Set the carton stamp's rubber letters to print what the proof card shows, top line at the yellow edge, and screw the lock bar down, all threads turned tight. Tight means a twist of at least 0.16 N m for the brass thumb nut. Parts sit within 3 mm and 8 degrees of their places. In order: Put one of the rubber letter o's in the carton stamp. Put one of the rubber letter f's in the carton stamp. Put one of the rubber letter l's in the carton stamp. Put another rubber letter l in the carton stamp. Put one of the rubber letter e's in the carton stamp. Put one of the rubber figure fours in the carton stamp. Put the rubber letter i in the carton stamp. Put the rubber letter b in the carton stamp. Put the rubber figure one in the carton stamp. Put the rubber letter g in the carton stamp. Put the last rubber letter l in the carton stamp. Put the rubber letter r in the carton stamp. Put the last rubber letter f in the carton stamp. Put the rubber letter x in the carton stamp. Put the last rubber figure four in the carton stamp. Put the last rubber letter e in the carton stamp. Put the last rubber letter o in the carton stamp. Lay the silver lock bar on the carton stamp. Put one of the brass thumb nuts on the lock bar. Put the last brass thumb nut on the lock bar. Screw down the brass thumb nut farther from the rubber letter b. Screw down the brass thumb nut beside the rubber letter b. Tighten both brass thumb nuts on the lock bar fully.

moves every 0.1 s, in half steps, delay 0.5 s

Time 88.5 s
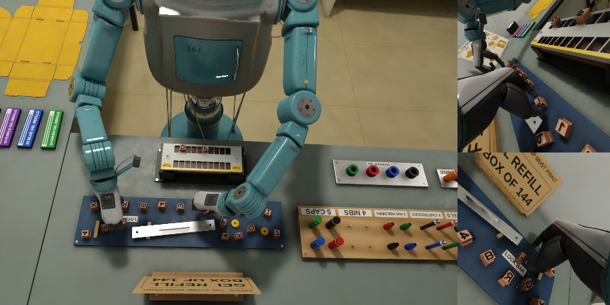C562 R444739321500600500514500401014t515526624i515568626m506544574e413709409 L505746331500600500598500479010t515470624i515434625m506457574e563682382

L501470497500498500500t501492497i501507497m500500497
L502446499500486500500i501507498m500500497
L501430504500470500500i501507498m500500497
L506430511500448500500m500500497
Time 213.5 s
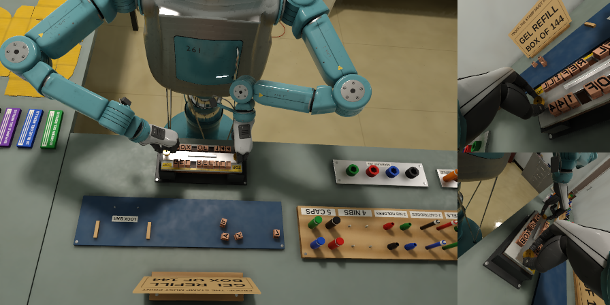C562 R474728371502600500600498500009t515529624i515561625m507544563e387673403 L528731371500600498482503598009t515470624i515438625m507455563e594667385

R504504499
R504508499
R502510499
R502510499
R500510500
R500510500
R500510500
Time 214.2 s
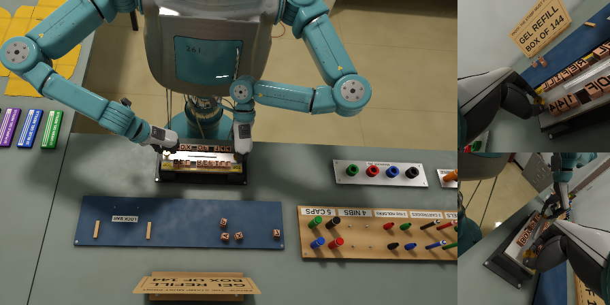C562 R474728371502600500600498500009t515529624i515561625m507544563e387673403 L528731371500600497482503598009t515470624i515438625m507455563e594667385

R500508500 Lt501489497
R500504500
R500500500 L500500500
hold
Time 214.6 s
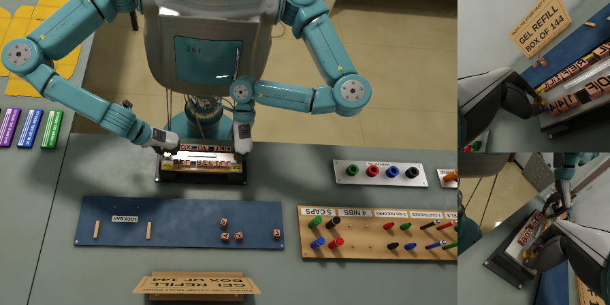C562 R474730371502600500600498500009t515529624i515561625m507544563e388674403 L528731371500600498482503598009t515470624i515438625m507455563e594667385

hold
hold
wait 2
R500500500500510500500t502512497i502489497m500501500 L500498500500522500500t502487497i502512497
R502498499500524500500t502514496i502487496 L500498500500546500500t502486496i502514496
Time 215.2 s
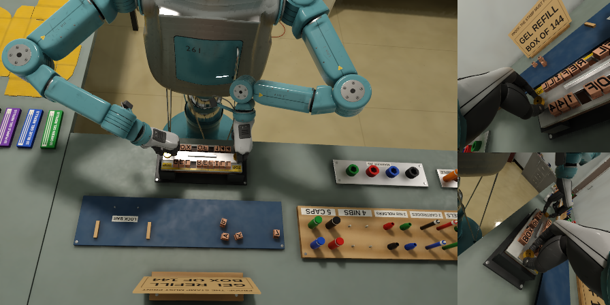C562 R474731371502600500600498500009t515528624i515561625m507544563e388675403 L528731371500600497482503598009t515470624i515438625m507455563e594667385

R502498499498540501500 L499498498500576500500t502485496e567460533
R499498498498552501500 L499498498500600500500
R499498498499558498500 L499496498500612500500e573440550
R499498498499558498500 L499498496502614499500
R499500498500554500500 L499498496502604499500e510418511
R499500498500548500500 L497498497501594502500
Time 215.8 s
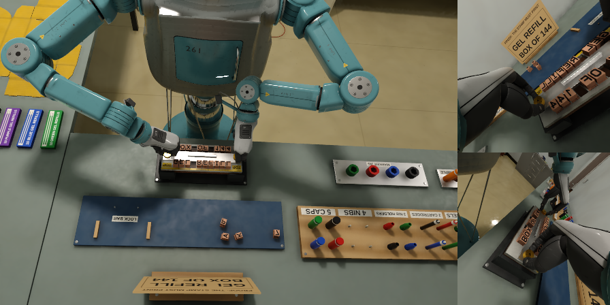C562 R474731371502600500599498488009t515528624i516561625m507545562e387675404 L528731371500600498505502600009t516470624i515438626m507455563e598665386

R500498500500538500500 L497496497501570502500
R500498500499524498500 L497494499501542502500
R500500500499514498500 L498496505500526500500e457450486
R500498500500512500500 L498498507500522500500e470472494
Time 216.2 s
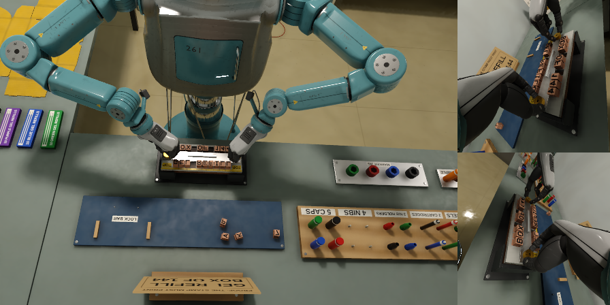C562 R474731370502600499587498450009t515529624i516561625m507545562e384676407 L528731370500600499575501567009t516470624i515437626m507455563e611653395

R502498499500512500500 L496498508500522500500
R500500500500516500500 L494498506500530500500
R500498500500520500500 L496498506500542500500
R500498500500522500500 L499498503501548502500e539594514
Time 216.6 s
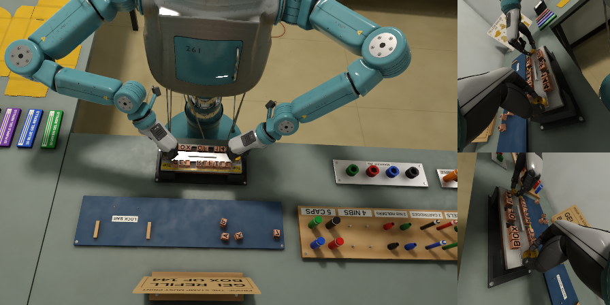C562 R474731370502600498573497431009t515529624i516561625m507545562e385680408 L527731370499600499596502528009t516470624i515438626m507455563e602634391

R500498500500526500500 L498500501502552499500
R500500500500540500500 L501500502502574499500
R500500500500552500500 L501500502502600499500
R500498500500558500500 L501500502500614500500e428534454
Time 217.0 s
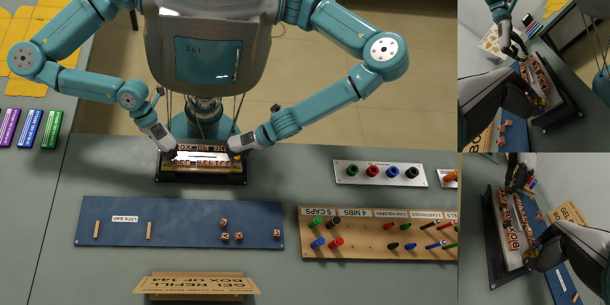C562 R474731370502600498565498424009t515529624i516561625m507545562e386682408 L527731371499600499600502510009t515471625i515439625m507455563e604638391

R498500501500560500500t504515496 L501500502500616500500
R498500501500560500500e552532475 L501500502500616500500t500484495e404508454
R500500500501556502500 L501500502499610498500
R500498500499544503500 L501500502499590498500
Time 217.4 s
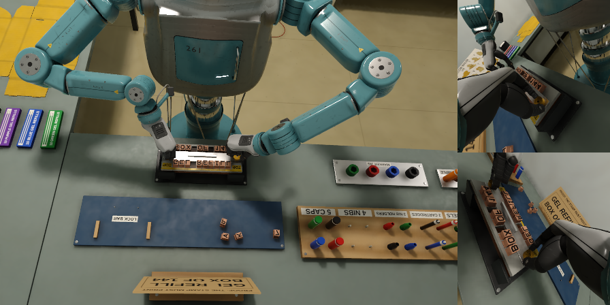C562 R474731370501600498544498410009t515529624i516561625m507545562e389686407 L527731371499600500593501464009t516470625i515438625m507455563e607654391

R501498502498532501500t502511497i502490497 L503500501499564498500t500489497i502510497e448496485
R501498502500518500500t500504499i500497499 L503500501499534498500t500496499i501504499
R500496500502502499500t500499500i500501500 L501498502497508499500t500501500i500499500
R500492500503480501500t500498500 L502492499497482499500t500501500
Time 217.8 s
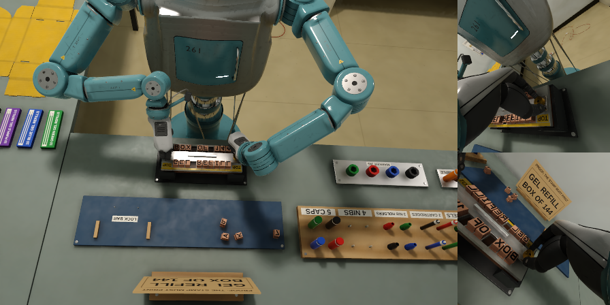C562 R474731370501600498503498400009t516529624i515561625m507545562e398693403 L527731371499600502535502407009t516470625i515438625m507455563e591659382

R501488502503458501500i500501500 L502486499496458499500t500501500i499498500
R501488502504428501500t500498500i500502500 L500484500496428499500t500502500i499498500e563486520
R500488500503402501500i500503500 L500486500497404499500t500504500i500495500m500500502e581486530
R499490498502390499500t500499500i500505500m500499503 L500492500500390500500t500503500m500502504e588488538
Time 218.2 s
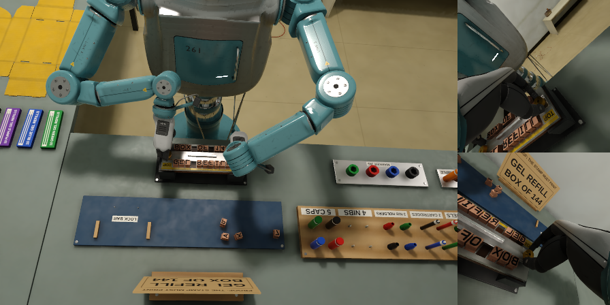C562 R474731370500600498483498401010t515528624i515562625m507545562e406697401 L527731371500600502497502400010t516471625i516438626m507455563e579659378

R502496499502388499500m500499506 L500498500501388502500t500501500m499501508e586486543
R502500499502392499500m499500507e462436507 L500498500501394502500m499500506
R503500501501398497500m499500506e482426485 L500498500499400503500m500500503
R500498500501414497500m500500502e496434476 L501500502499414503500m500500502
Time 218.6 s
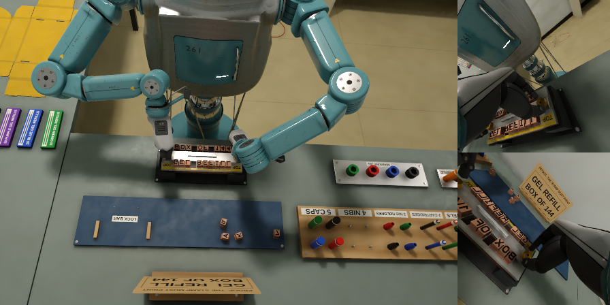C562 R474729370499600500522500402013t515526624i515564625m507545562e398692403 L527728371500600499535499406013t516473625i515436626m507455563e587657381

R497500499499430498500m500500502 L501500502501428502500m500500502
R500500500499438498500m500500502 L498498501500438500500m500500502e501436508
R501500502502442499500 L499498498500442500500m500500502e490436502
R500500500500446500500m500500502e523502477 L502496493501446502500m500500502e500472506
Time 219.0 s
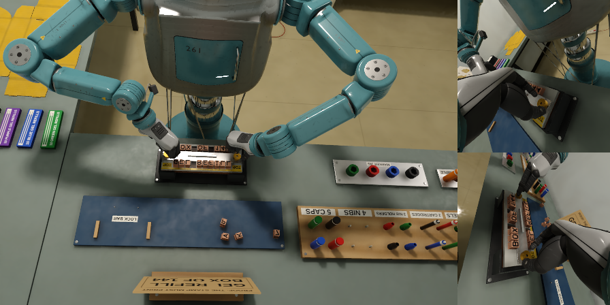C562 R474728370499600500585501447016t515526624i515568625m506544569e386678406 L527727371501600499591499458017t515475625i515432626m506456570e604654389

R500500500500446500500m500500502 L503498490503448501500m500500502e527528516
R500498500500440500500 L501498496501440502500e540576524
R499504504501430502500 L500504500500428500500e537608525
R500500500500420500500m500500501 L499502496498418501500
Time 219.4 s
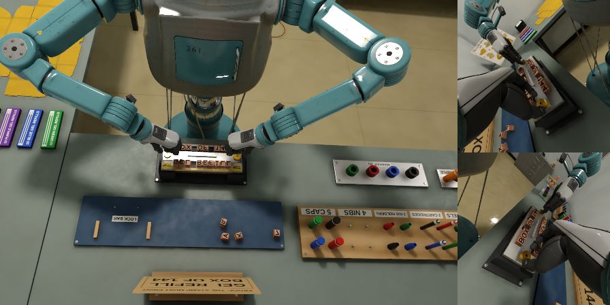C562 R474728371500600499600500495016t515525624i515568625m506544571e386670402 L527727371501600499600499509016t515475625i515432626m506456572e609644393

R500502500500406500500 L502504499498404501500
R499506498500394500500 L500506500498392501500
R499510498498390501500 L500510500498388501500
R500514500499396503500t500503500i500496500e583496459 L498514501498396501500t500495500i500505500e416558452
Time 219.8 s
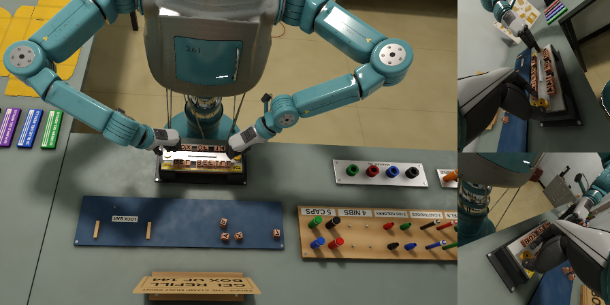C562 R474728371500600500593500536016t515525624i515568625m506544573e392671397 L527727371501600500588499548016t515475625i515432626m507456574e612648396

R498516501499418503500t500504500i500495500e564492472 L498514501497418499500t500494500i500506500e426544461
R497512499501446502500i500495500 L500512500499446498500t500494500i500506500e447530477
R500506500500474500500t500503500i500495500 L501508502499474498500i500506500
Rt500501500i500498499 L500506500i500503499
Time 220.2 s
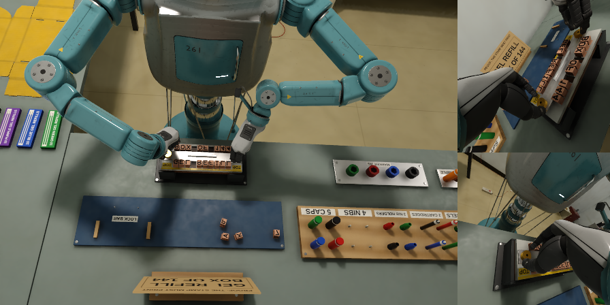C562 R474729371501600500548500588016t515525624i515568625m506544574e406672388 L528728370500600500535500594016t515475625i515432626m507456574e611665395

R500502500498498501500t500506499i501493498m500500498 Lt500492498i501508498m500500499
Rt500512497i502488496m500500497 L500502500502500499500t501486496i502512496m500500497
Rt500508498i501492498 Lt501483495i502515495
Rt500506498i501493498m500500497 L500502500m500500497
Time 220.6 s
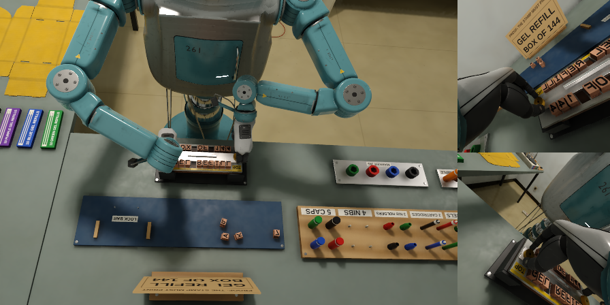C562 R474731371500600501498499600011t516528624i515564626m506544574e419672382 L528731371500600500484500599010t515471625i515437626m507456574e597675388

Rt500505499i501494499m500500497 Li503516495m500500497
Rt500504499i501495499m500500497 Lt502484495m500500497
R500500500500514500500m500500497 L500500500500514500500m500500497
R500500500500534500500m500500497 L500500500500534500500
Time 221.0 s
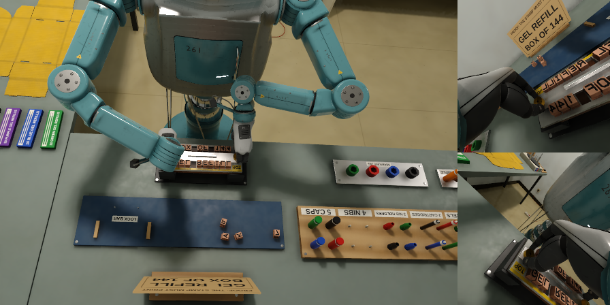C562 R474731371500600500496500600009t516529624i516563625m506544572e420672382 L528731371500600500482500598008t515470625i515438626m507456572e596675388

R500500500500562500500m500500497 L500500500500562500500m500500497
R500500500500588500500t500506499i500494499m500500497e434506528 L499500498500588500500e573452537
R500500500499604498500i500494498 L499498498500604500500
R501500497499608498500t502508498i501492498 L497498499502608499500m500500497
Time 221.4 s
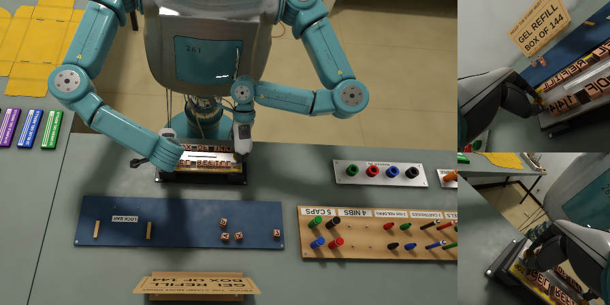C562 R474731371500600500497500600010t516529624i516563625m507544569e420672382 L528731371500600500483500599008t515469625i516438626m507456569e596675388

R501500497499602498500t502510497i501491497m500501499e422498550 L499498496502604499500e536438523
R500500500501594497500t503511497i501490497m500501499 L499498496501594502500
R500500500501584497500t502508498i500493498m500501498 L499498496501584502500e486416484
R502500499502570499500m500500499 L498498501501570502500
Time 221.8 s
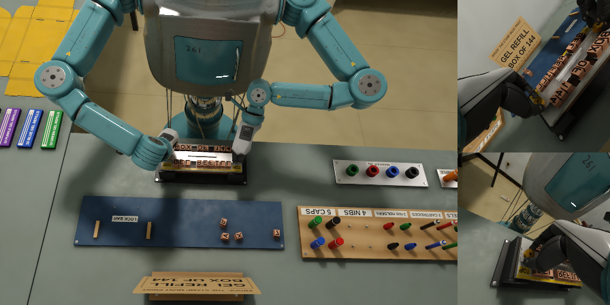C562 R474731371499600499546501589009t514529624i516562626m507544565e411673385 L528731371501600499533500594008t516470625i516438626m507456566e606669392

R502498499500558500500i501493498 L496498501500558500500e471448479
R502498499500556500500t502506499i501495499 L495500504500556500500e490506491
R501498497499560498500m500500501 L498500505500560500500e501552497
R501498497499564498500 L499500504500564500500
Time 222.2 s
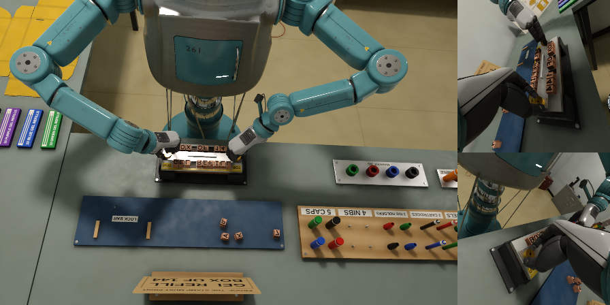C562 R474731371500600500593500537009t515530624i515562625m507545564e395673395 L527731370501600500587499549008t516470625i516438626m507456563e614657398

R499500498500568500500 L499500504500570500500
R499500498501578502500 L499500504502580499500
R497500499500588500500 L501502502502590499500
R498500501499600498500t502508498 L501502502500600500500e434520460
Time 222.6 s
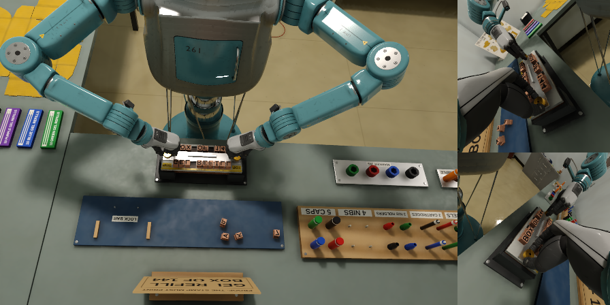C562 R474731371499600500600500493010t515529624i516562625m507545563e388671401 L527731370501600499600499508008t516470625i516439626m507456563e610648394

R498500501499608498500t502509498i501493498 L501500502500606500500
R500500500497610499500t502510497i501491497 L503502501499608498500e412504457
R500502500498606501500t502511497i501489497m500500499 L502502499499606498500
R500502500500588500500t502513496i501488496 L502502499499586498500
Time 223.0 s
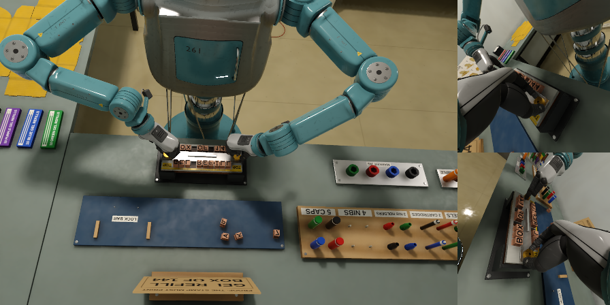C562 R474731370499600500583501444010t515529624i516562625m507545564e385673405 L527731371500600499590499456008t516470625i516439626m507456563e607658391

R500502500501564502500t502511497i501490497 L502502499499562498500t500487496i501512496m500499500
R500500500501534502500t501504499i501496499 L502500499499534498500t500495499i500505499e474492492
R500498500t500499500i500501500m500500501 L502498499499510498500t500501500i500499500m500501500
R500492500501484502500t500498500i500501500 L500492500500482500500t500501500m500501500
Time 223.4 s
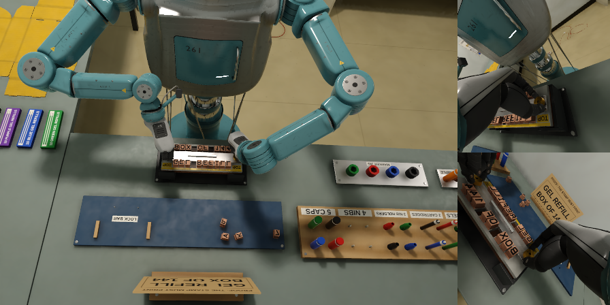C562 R474731370501600500522500402009t515529624i516562625m507545564e392685403 L527731371500600500535500406008t516470625i516439626m507456563e591661383

R501486502501460502500t501498500i500502500 L500488500500460500500t500502500i501499500
R500484500501432502500t500498500i500502500 L500486500498432501500t500502500i500498500e555492516
R500486500501406502500t500498500i500504500 L498486501498406501500t500505500i500495500m500500502e576490528
R499492498500392500500i500504500m500498504 L500490500500392500500t499503500m500500506e588490538
